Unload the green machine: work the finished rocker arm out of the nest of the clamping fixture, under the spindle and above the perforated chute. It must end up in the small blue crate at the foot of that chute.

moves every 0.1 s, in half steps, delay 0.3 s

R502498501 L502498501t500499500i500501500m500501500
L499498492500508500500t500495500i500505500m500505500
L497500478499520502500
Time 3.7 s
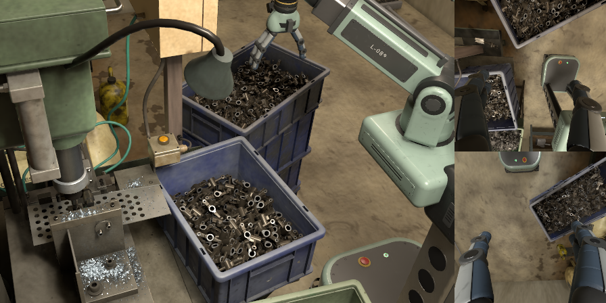C542 R606678659500600501407500463126t500425646i512574647m488574647e622628643 L546706567500600500593500537126t500575645i512426647m488426647e566655557

L489500449499544502500t500495500i500505500m500505500
L481502417498570503500t500488503i500509502m500509502
L472502385496594505500t500498500i500501500m500501500
L465502359495610506500t500487503i500511502m500511502
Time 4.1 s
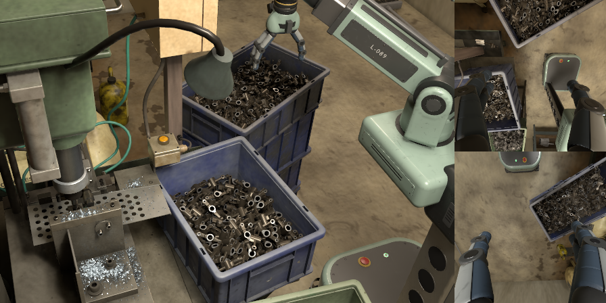C542 R606678659500600501407500463126t500425646i512574647m488574647e622628643 L545706565500600500595500531123t500571646i512431647m488431647e566655556

L456502345491618508500t500505498i500497499m500497499
L449502337488622509500
L441502338485622509500
L431504341483622509500
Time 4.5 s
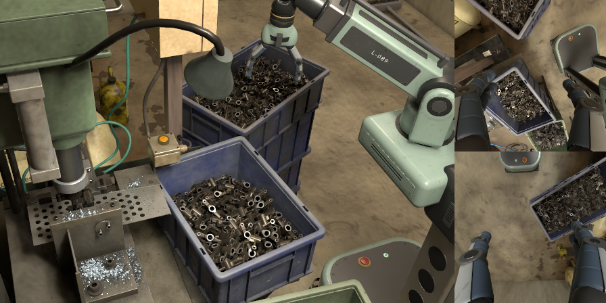C542 R606678659500600501407500463126t500425646i512574647m488574647e622628643 L540707546497600499598503481107t500562648i512438648m488438648e565656543

L420508345477622510500
L408514351474622510500
L398520360471622511500
L386526369468622508500
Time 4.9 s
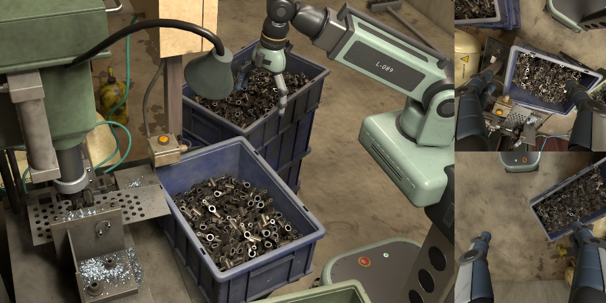C542 R606678659500600501407500463126t500425646i512574647m488574647e622628643 L530708520490599497564504423119t500569645i512433647m488433647e560657524

L377532382465620509500
L368540393462620506500
L361546405459616507500
L358552416458612505500
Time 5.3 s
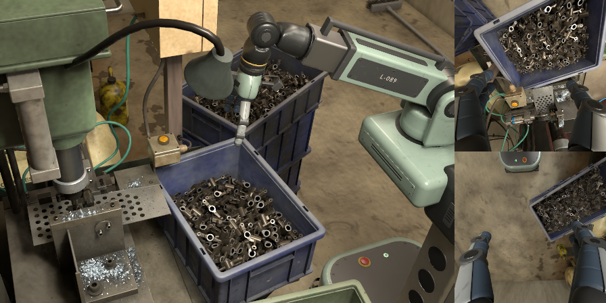C542 R606678659500600501407500463126t500425646i512574647m488574647e622628643 L514711497481598492502492400119t500569645i512433647m488433647e550659508

L357554427457604507500
L359556437459592507500
L366556447464572507500
L377554456470552510500
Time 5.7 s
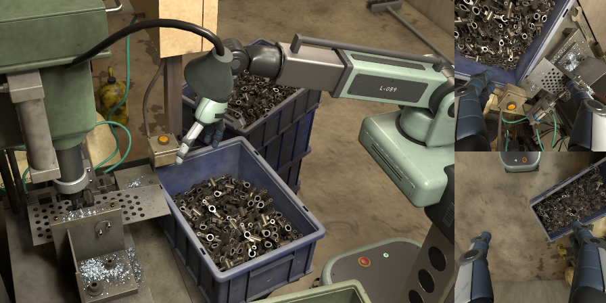C542 R605678659500600501407500463126t500425646i512574647m488574647e622628643 L491719481471595486443472423119t500569645i512433647m488433647e535665496

L393550465479532511500
L408542475485518513500
L429532483491508511500
L450522489495502509500
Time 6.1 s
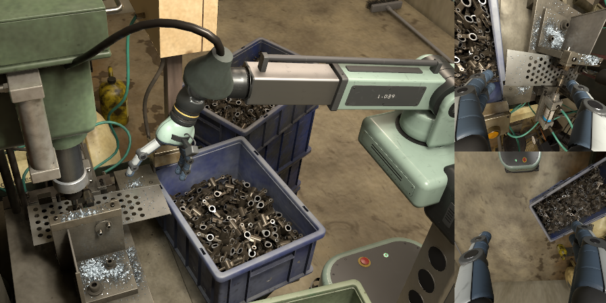C542 R605678659500600501407500463126t500425646i512574647m488574647e622628643 L470728472462591482420458457119t500569645i512433647m488433647e519674489

L471512495498500506500
hold
hold
hold
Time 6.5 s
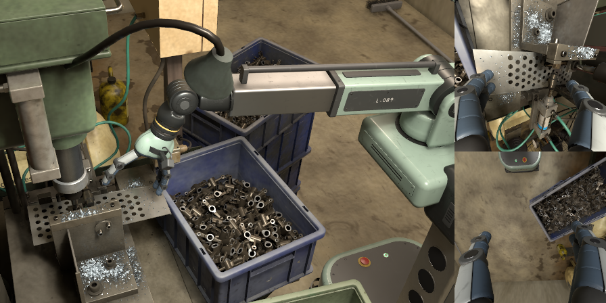C542 R605678659500600501407500463126t500425646i512574647m488574647e622628643 L458734468456587479420451464119t500569645i512433647m488433647e510681487

hold
hold
hold
L503494502
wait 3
Li500502500m500502500
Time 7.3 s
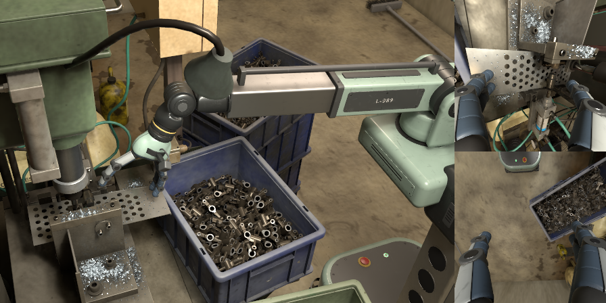C542 R605678659500600501407500463126t500425646i512574647m488574647e622628643 L457734468455587479421450464119t500569645i512433647m488433647e509682487

Li500515501m500515501
Li500533503m500533503
Li500532502m500532502
Li500532498m500532498
Li500531494m500531494
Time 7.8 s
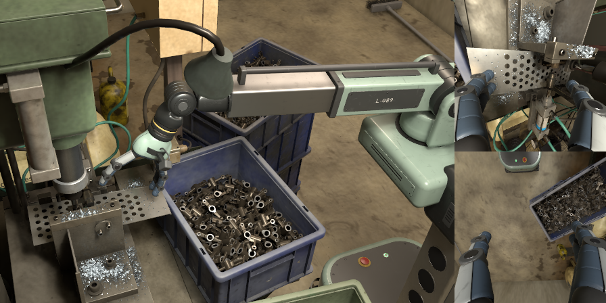C542 R605678659500600501407500463126t500425646i512574647m488574647e622628643 L457734468455587479421450464116t500569645i512436647m488436647e509682487

Li500529492m500529492
Li500525493m500525493
Li500518494m500518494
hold
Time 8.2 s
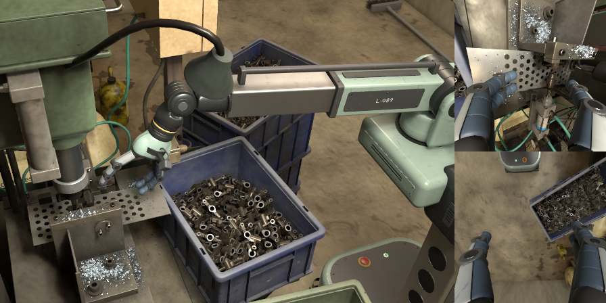C542 R605678659500600501407500463126t500425646i512574647m488574647e622628643 L457734468455587479421450464077t500569645i512475647m488475647e509682487

hold
hold
hold
L498510499
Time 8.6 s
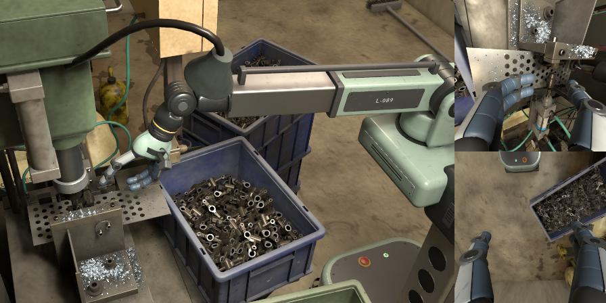C542 R605678659500600501407500463126t500425646i512574647m488574647e622628643 L457734468455587479421450464052t500569645i512500640m488500640e509682487

L494524495
L480542490
L469552484501500498500
L461552482
L459550481501498498500
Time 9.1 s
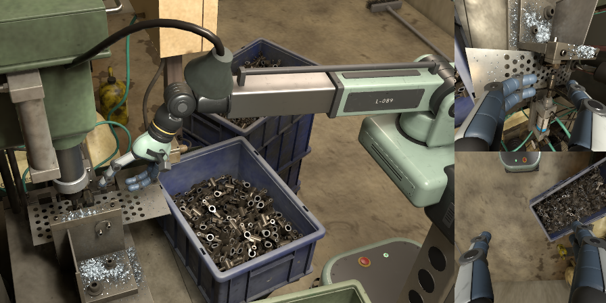C542 R605678659500600501407500463126t500425646i512574647m488574647e622628643 L457735468455587479421450464050t500569645i512502639m488502639e509684487

L467540484501498498500
L476532489
L485524493501500498500
L490516497501500498500
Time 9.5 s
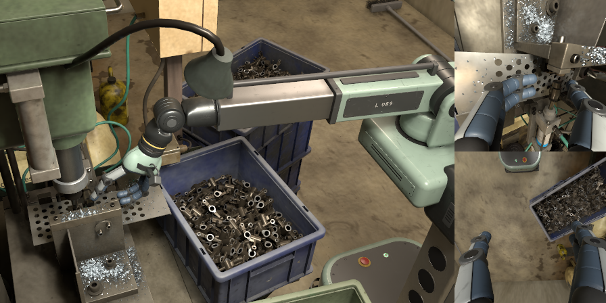C542 R605678659500600501407500463126t500425646i512574647m488574647e622628643 L451744465456587480421451463050t500569645i512502639m488502639e502691484

L497510500
L506506502
L510500503
L514496505
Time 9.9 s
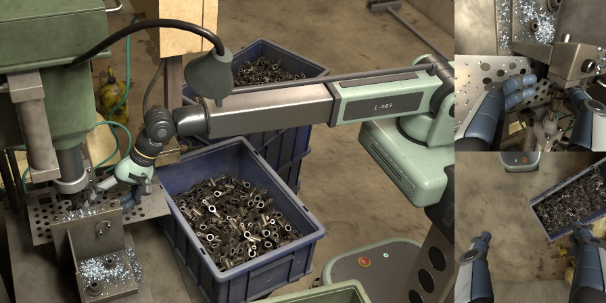C542 R605678659500600501407500463126t500425646i512574647m488574647e622628643 L447749463457588480420452463051t500570645i512502639m488502639e498695482

L514492505
L514488505
L512482501
L508478499
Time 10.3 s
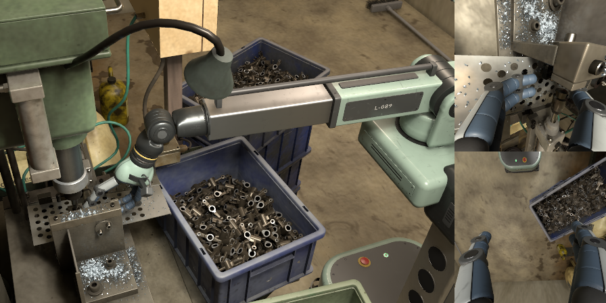C542 R605678659500600501407500463126t500425646i512574647m488574647e622628643 L448750464457588480420453463053t500572644i512502639m488502639e499695482

L506478489499498502500
L505482481
L503490477499496502500
L502500478
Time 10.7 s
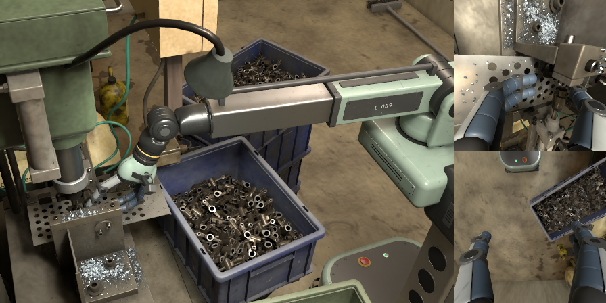C542 R605678659500600501407500463126t500425646i512574647m488574647e622628643 L450748464457588480420453463052t500571645i512502639m488502639e500694483

L499506484
L497510490
L500506497
L505504504
